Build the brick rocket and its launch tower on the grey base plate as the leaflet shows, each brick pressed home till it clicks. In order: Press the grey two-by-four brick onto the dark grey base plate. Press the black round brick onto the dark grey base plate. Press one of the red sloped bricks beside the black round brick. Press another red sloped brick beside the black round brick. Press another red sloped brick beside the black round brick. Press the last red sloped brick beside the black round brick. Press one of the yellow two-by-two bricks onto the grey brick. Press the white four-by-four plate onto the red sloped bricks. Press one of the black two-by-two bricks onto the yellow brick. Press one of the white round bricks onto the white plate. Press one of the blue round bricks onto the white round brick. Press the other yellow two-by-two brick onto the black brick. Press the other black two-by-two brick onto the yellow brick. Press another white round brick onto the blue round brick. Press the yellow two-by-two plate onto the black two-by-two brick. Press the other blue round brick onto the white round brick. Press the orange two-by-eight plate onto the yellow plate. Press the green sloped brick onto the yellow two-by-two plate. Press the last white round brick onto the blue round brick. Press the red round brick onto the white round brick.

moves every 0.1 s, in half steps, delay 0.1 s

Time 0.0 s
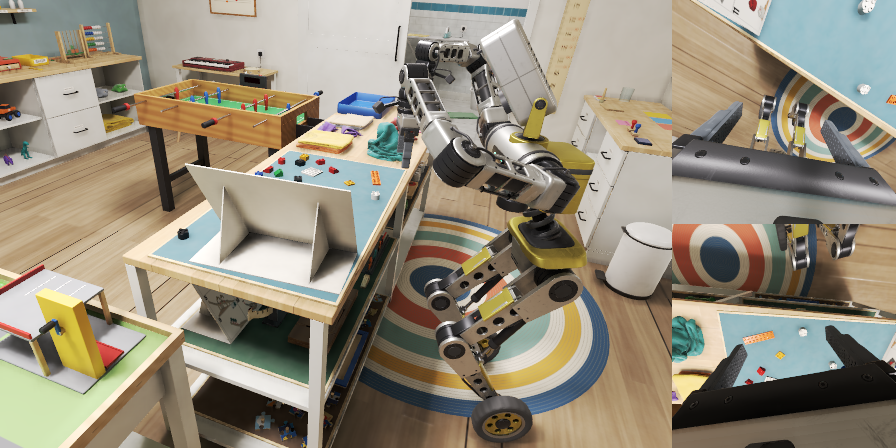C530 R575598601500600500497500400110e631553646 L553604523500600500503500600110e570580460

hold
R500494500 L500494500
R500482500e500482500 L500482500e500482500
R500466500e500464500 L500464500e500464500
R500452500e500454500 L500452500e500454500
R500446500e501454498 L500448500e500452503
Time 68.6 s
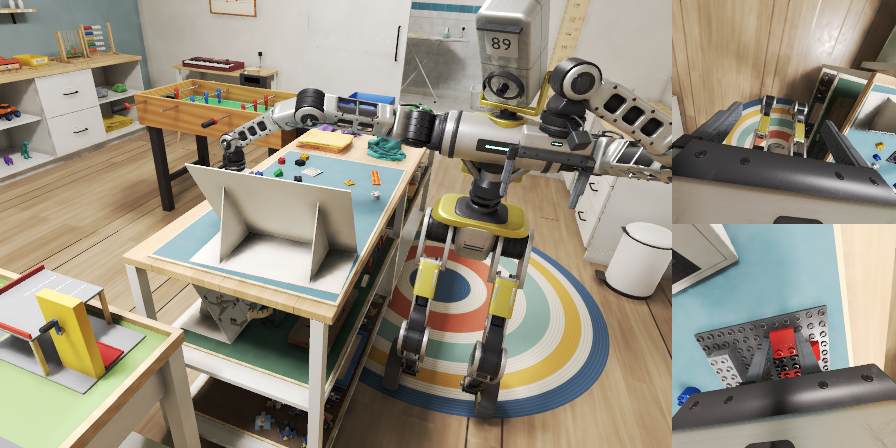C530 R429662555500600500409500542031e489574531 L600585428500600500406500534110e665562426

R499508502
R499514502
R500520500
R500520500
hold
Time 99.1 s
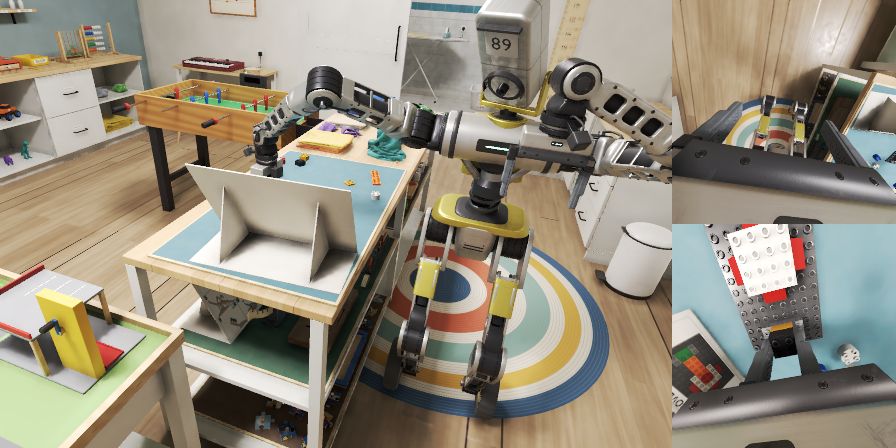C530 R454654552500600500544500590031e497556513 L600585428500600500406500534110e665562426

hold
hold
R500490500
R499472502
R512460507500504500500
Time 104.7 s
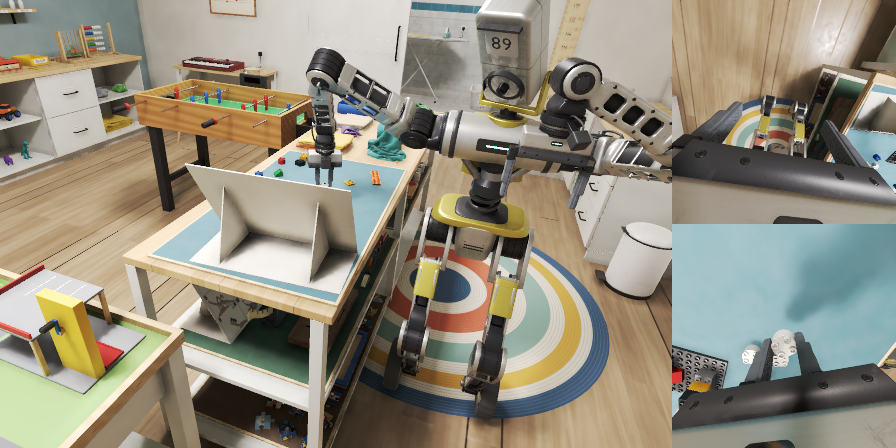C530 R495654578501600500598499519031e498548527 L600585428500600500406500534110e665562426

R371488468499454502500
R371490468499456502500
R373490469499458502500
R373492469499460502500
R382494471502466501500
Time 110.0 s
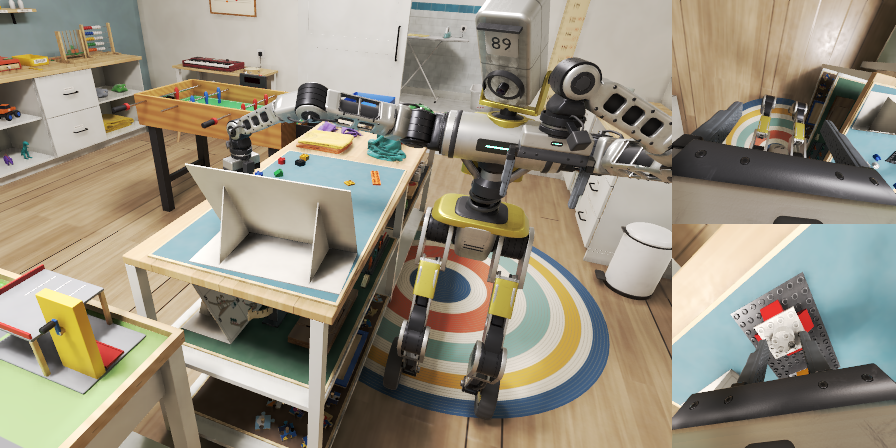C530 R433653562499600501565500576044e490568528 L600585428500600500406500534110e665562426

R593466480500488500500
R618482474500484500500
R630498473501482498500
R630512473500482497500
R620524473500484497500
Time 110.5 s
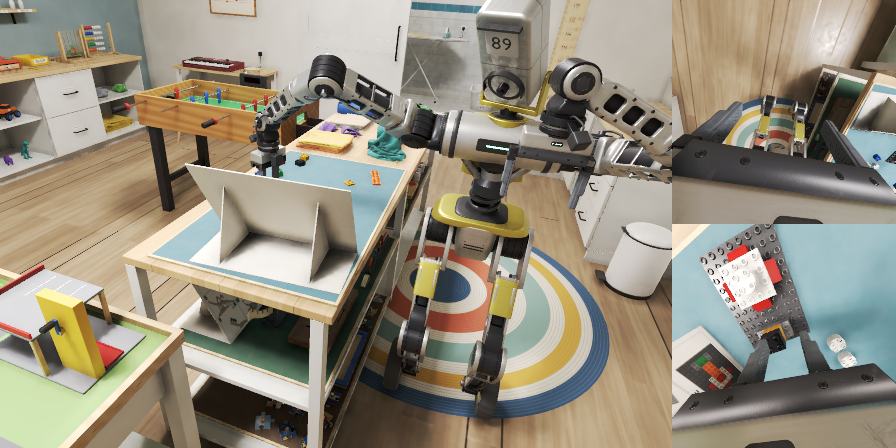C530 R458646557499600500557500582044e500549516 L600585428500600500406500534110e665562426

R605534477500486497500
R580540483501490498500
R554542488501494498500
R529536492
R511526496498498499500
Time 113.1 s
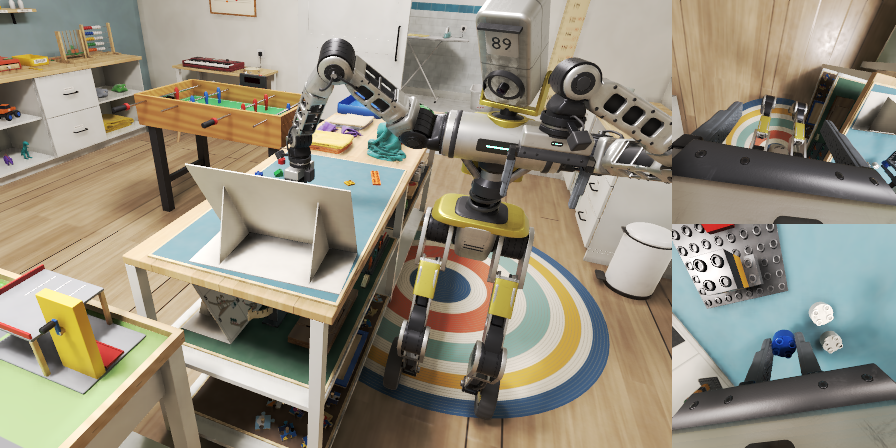C530 R478653553500600500540500592031e504541517 L600585428500600500406500534110e665562426

R380458527500458500500
R374484528500458500500
R378500528500464500500
R391506525499470502500
R413518519500478503500
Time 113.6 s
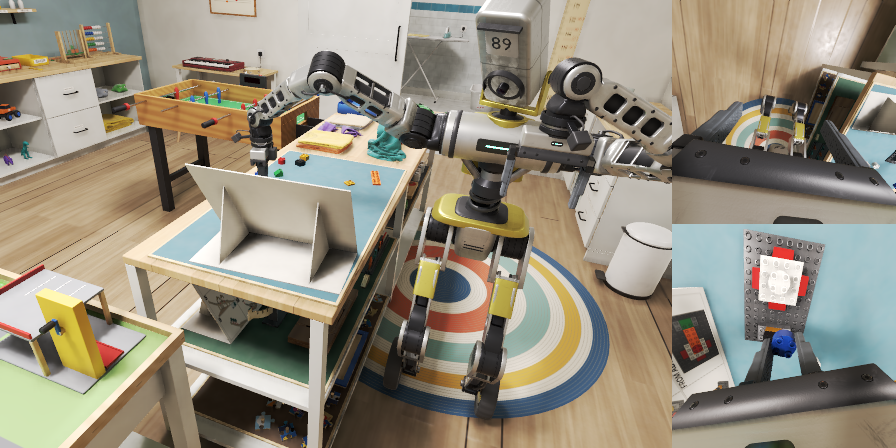C530 R447643559501600500505500600031e497551523 L600585428500600500406500534110e665562426

R438528513500486503500
R465532506
R486528502499498502500
R496516499
hold
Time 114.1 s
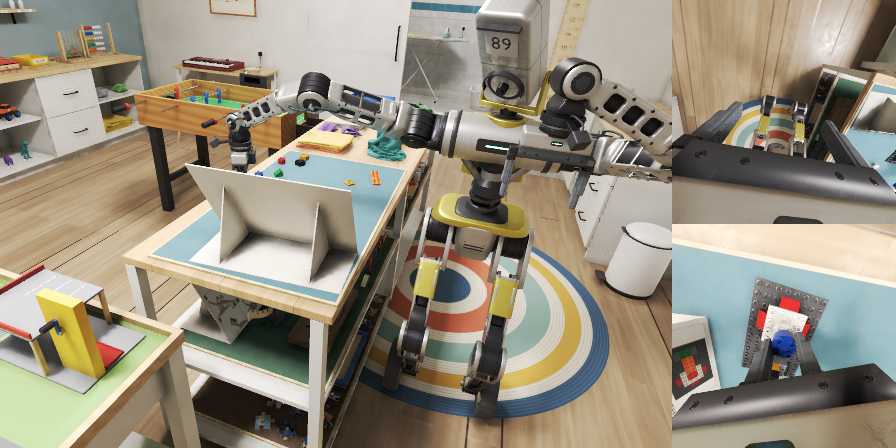C530 R433649563500600501493499600031e491564532 L600585428500600500406500534110e665562426

hold
hold
R500500500
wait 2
R500506500
R500510500
R500512500
R501512498
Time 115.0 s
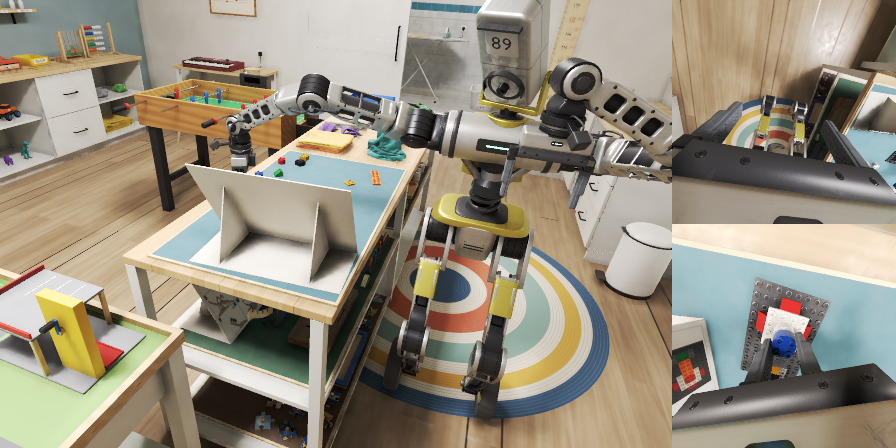C530 R433651563500600500493500600031e490565532 L600585428500600500406500534110e665562426

R500516500
R502520501
R502522501
R502516501
R502510501
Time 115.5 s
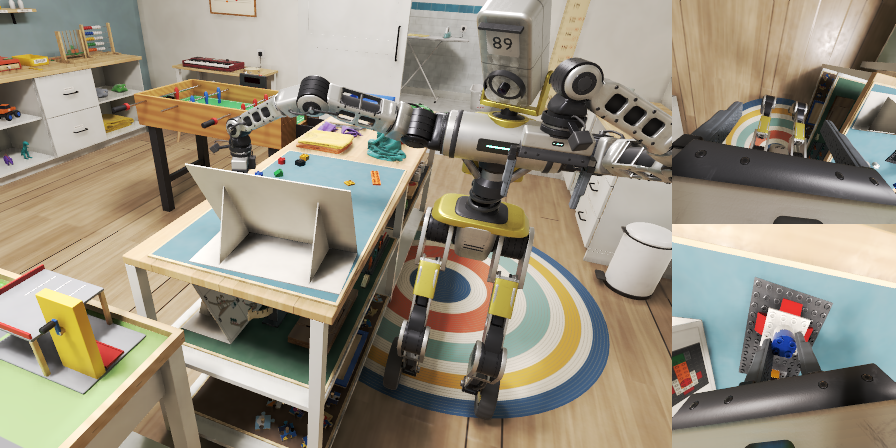C530 R433653562500600501493499600031e490566533 L601585428500600500406500534110e665562426

R502504501
R500502500
hold
hold
R500502500500500500515
R502502501500500500513
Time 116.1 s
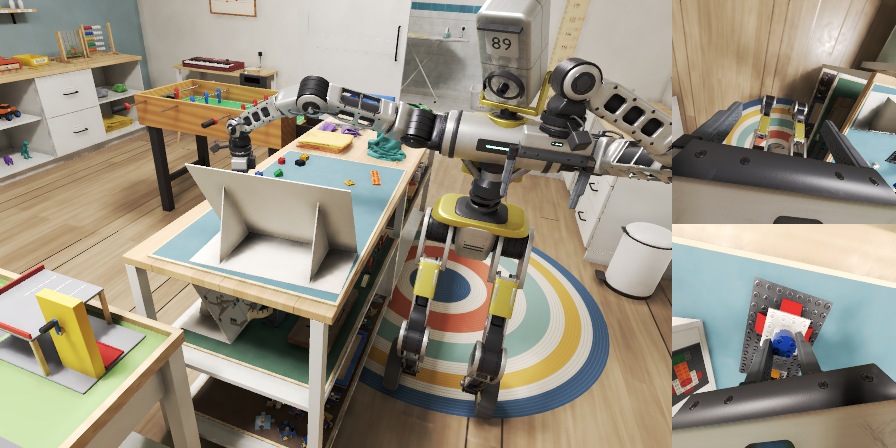C530 R433653562500600500493500600031e490566533 L600585428500600500406500534110e665562426

hold
hold
R498490499
R498476499
R502462504
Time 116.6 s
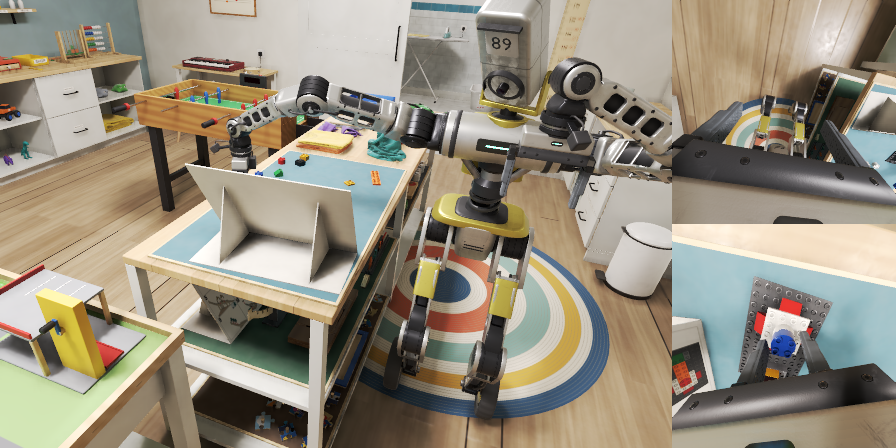C530 R433653563500600500493500600044e490565532 L600585428500600500406500534110e665562426

R506452515500502500500
R513458535502506501500
R523478560500510503500
R525502569502512504500
R523526562502512504500
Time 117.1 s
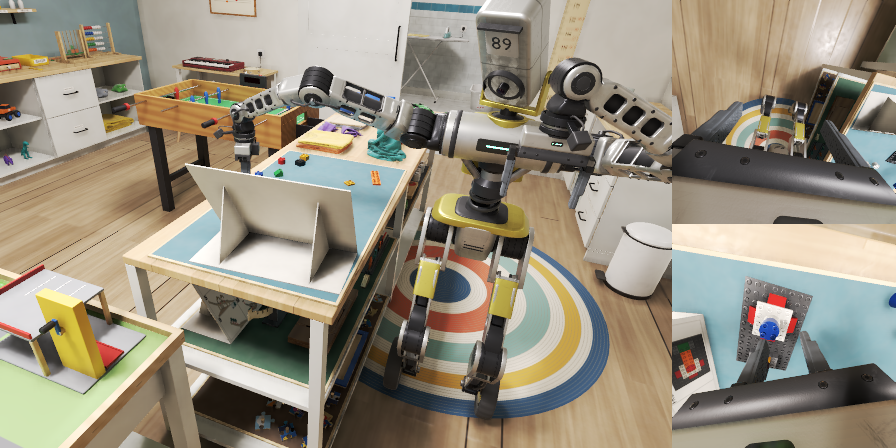C530 R436643570498600501497499600044e492560533 L600585428500600500406500534110e665562426

R518540549502510504500
R514546538502508501500
R511538531502506501500
R509522524
R506508515
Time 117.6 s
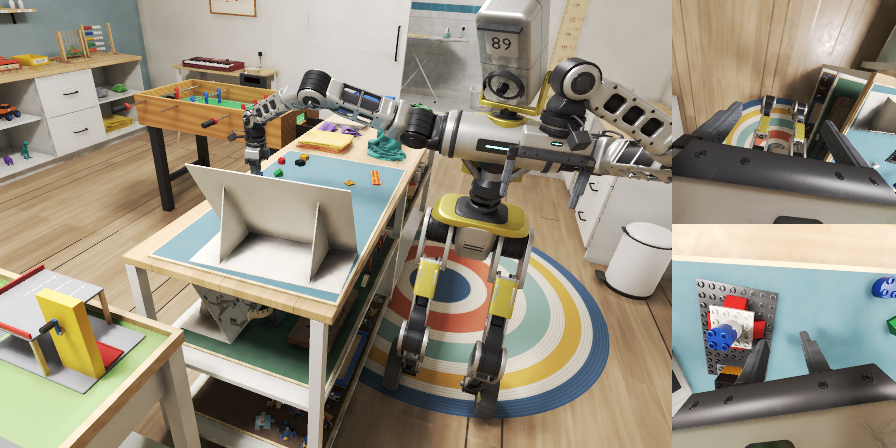C530 R440652583496600502506498600044e491564540 L600585428500600500406500534110e665562426

R502502507
hold
hold
hold
B496500500
B484500500
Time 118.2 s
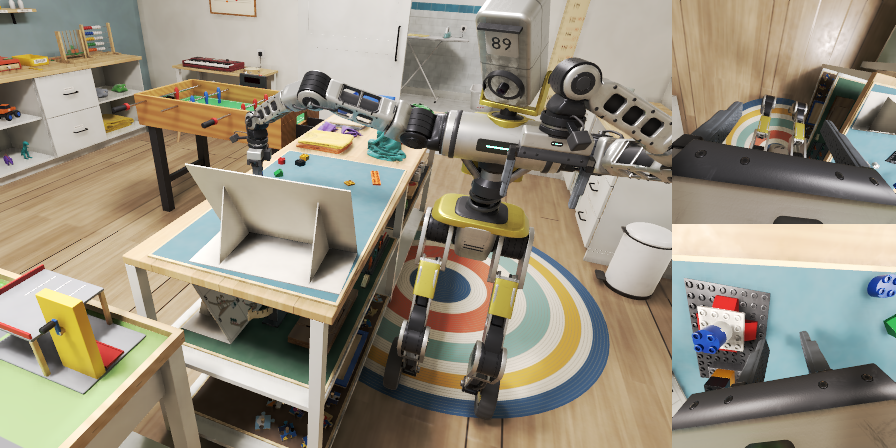C530 R441653585496600502506498600044e491564541 L600585428500600500406500534110e665562426

B468500500
B454500500
R502500504 B448500500
B450500500
B459500500
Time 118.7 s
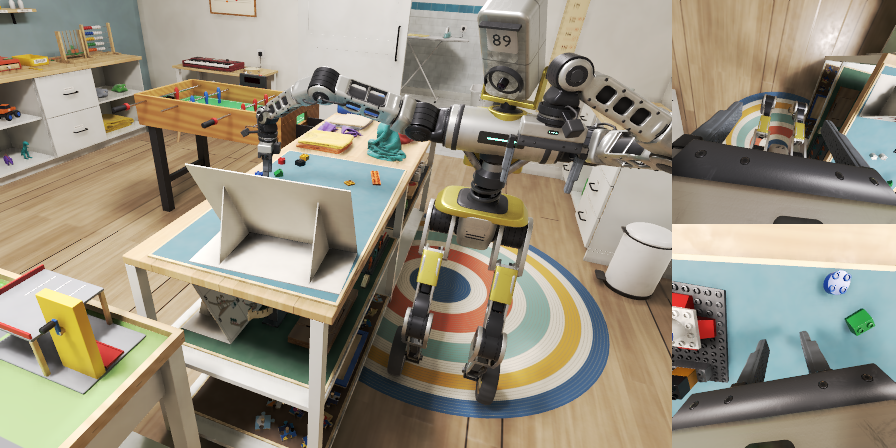C530 R448653604496600503506498600044e497564557 L607585448500600500406500534110e671562442

B474500500
hold
hold
hold
hold
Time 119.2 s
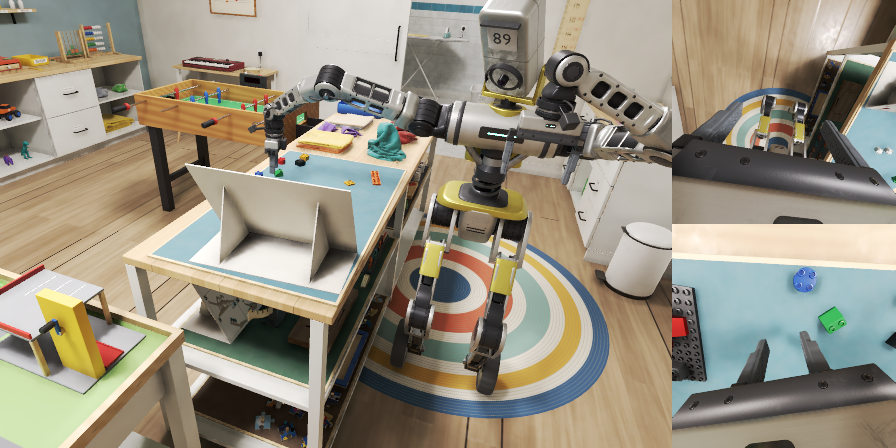C530 R451653612496600502506498600044e501564569 L610585456500600500406500534110e675562454

hold
hold
R506500515
R513498535500502500500
R523490562500508503500
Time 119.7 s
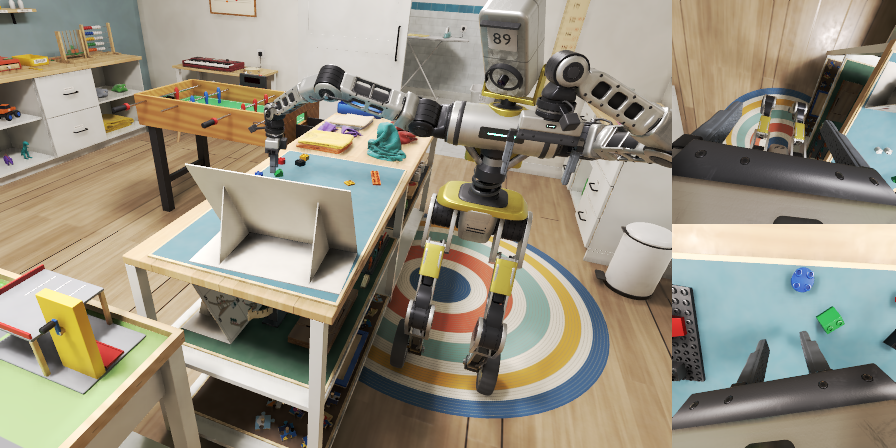C530 R452653614496600503506498600044e501564569 L610585456500600500406500534110e675562453

R530482583501512506500
R538484602501516506500
R543488613501520506500
R544496618502524507500
R542502620503526510500
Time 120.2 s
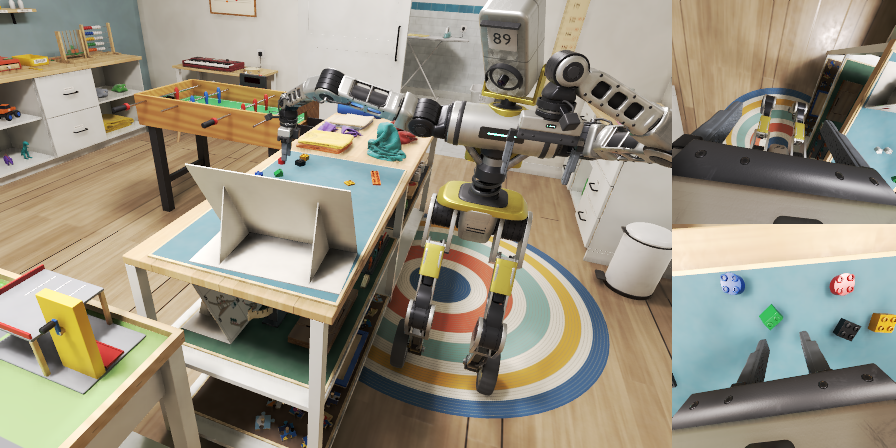C530 R461649639492600504520498598044e501568579 L610585456500600500406500534110e675562453

R542506620501526508500
R542510614501522508500
R536512605501518508500
R532512594502514507500
R528518576502510504500
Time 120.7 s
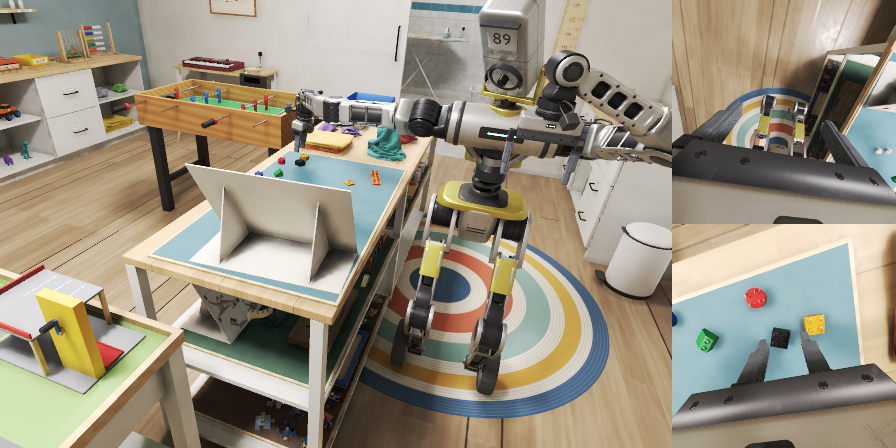C530 R472652669486599507540499592044e506591596 L610585456500600500406500534110e675562453

R521524556502508504500
R511524531
R503522512500502503500
R498512503
hold
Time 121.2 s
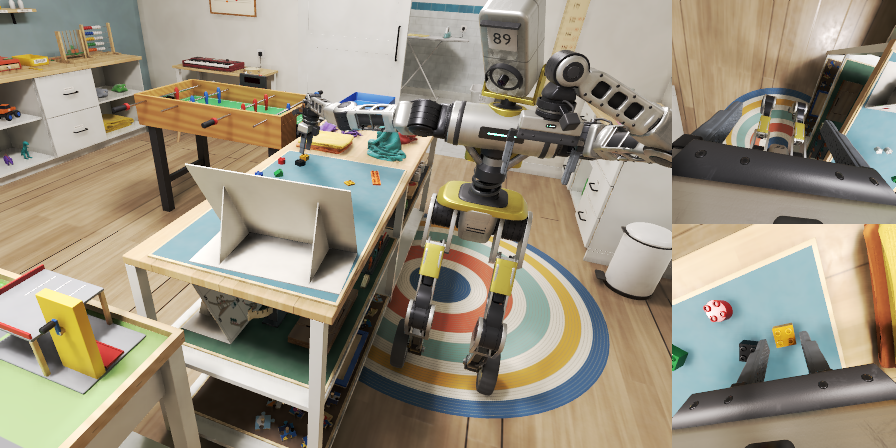C530 R476658678485599507544500590044e516599610 L610585456500600500406500534110e675562453

hold
hold
hold
R499512502
R499524502500502500500
R502530501
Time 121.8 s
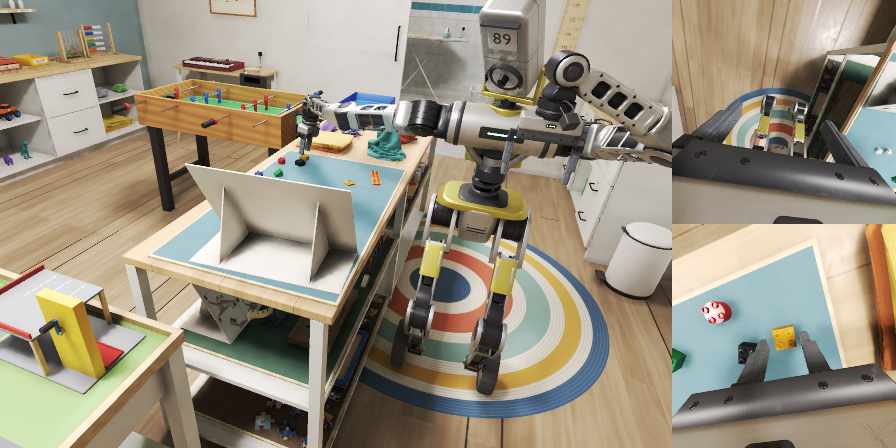C530 R476660679484598508544500590044e517599611 L610585456500600500406500534110e675562453

R500528500
R500522500
R500512500500500500460
R498506499500500500460
R500502500500500500465
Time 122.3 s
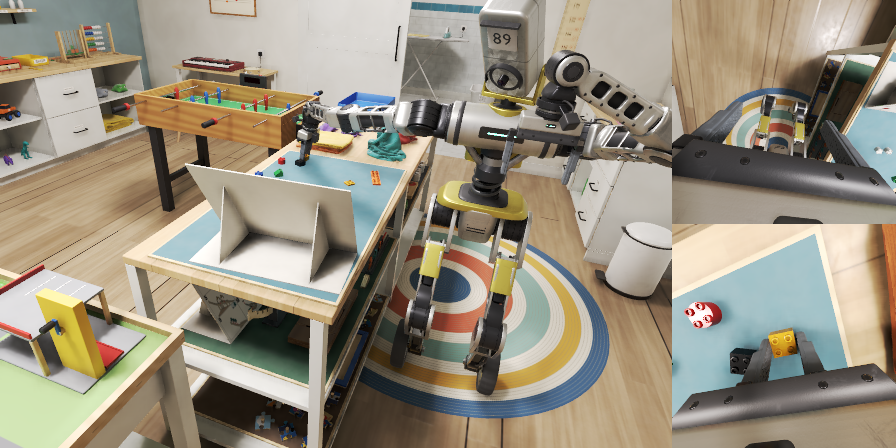C530 R476665679484598508545500590031e519601612 L610585456500600500406500534110e675562453

hold
R500498500
R499482494
R496464485
R489450459
R486444432
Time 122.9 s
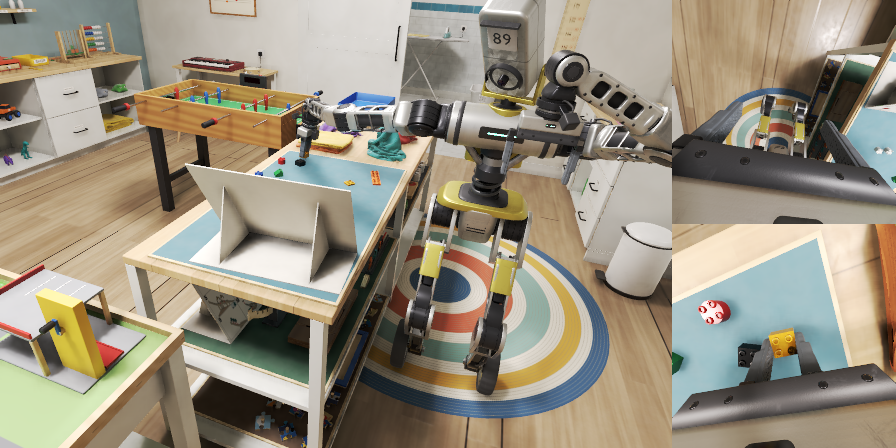C530 R475660677484598508545500589031e516600609 L610585456500600500406500534110e675562453

R486438412
R487438398e453360399
R484444385e476362402
R478454373e492384401
R476464369e504406402
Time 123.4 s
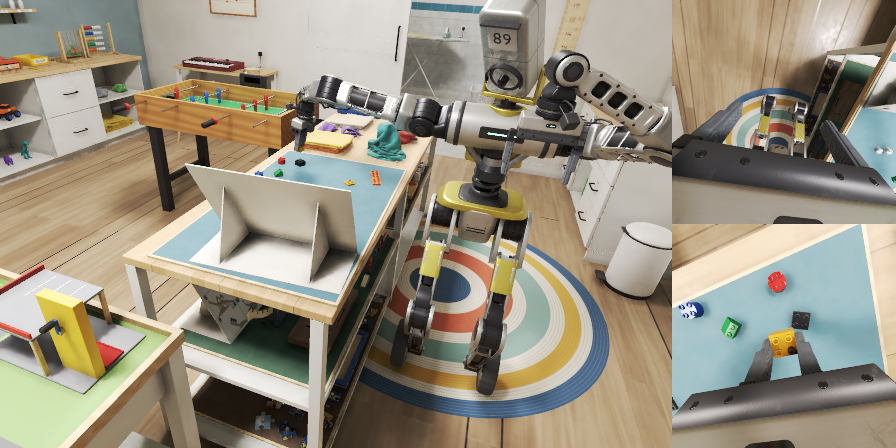C530 R471645651484598508545500589031e502573584 L610585456500600500406500534110e675562453

R477472368
R477482368500498500500
R476490366
R476494366
R477498368
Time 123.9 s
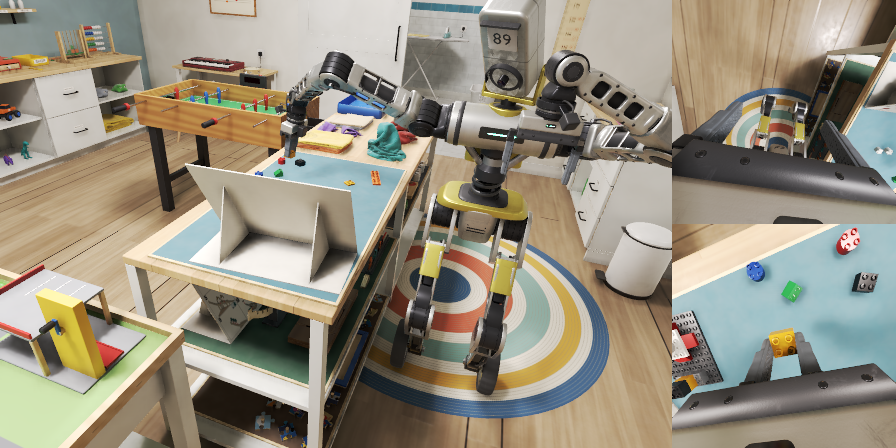C530 R465640616484598508544500590031e505553558 L610585456500600500406500534110e675562453

R479500369
R477502368
R477502368
R479502369
R480504374
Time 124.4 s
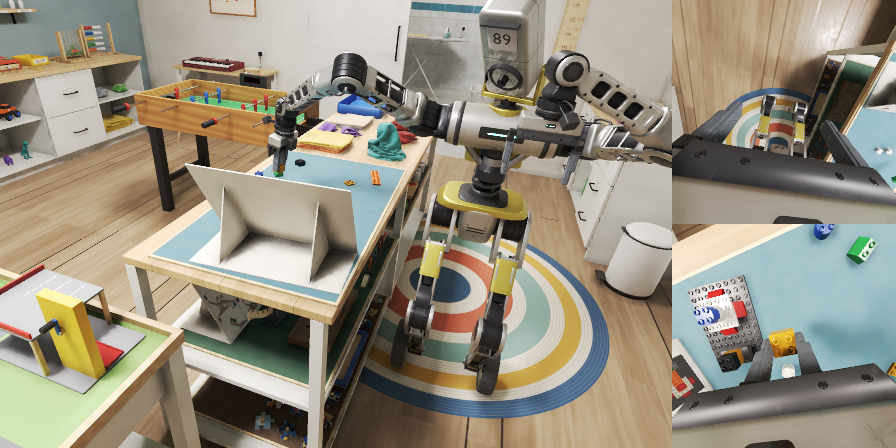C530 R459640580484598508544500590031e512551534 L610585456500600500406500534110e675562453

R481508383
R482514401
R486518422
R490524450
R495526476
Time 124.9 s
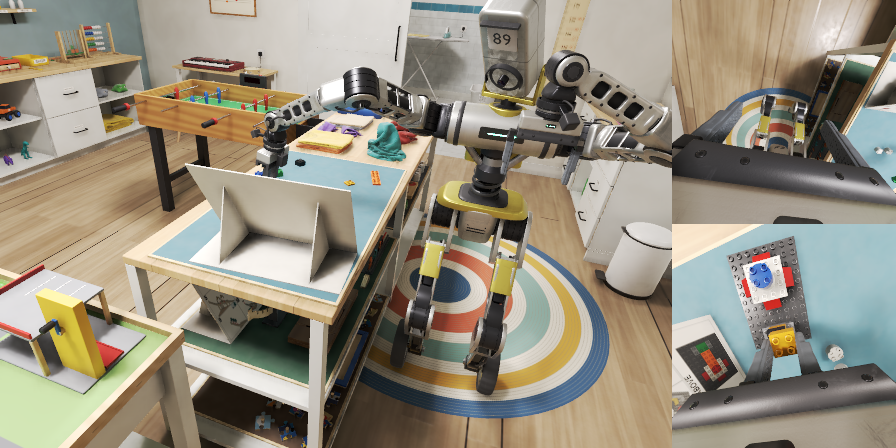C530 R455643554484598508544500590031e519556518 L610585456500600500406500534110e675562453

R498520493
hold
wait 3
R500500500
hold
hold
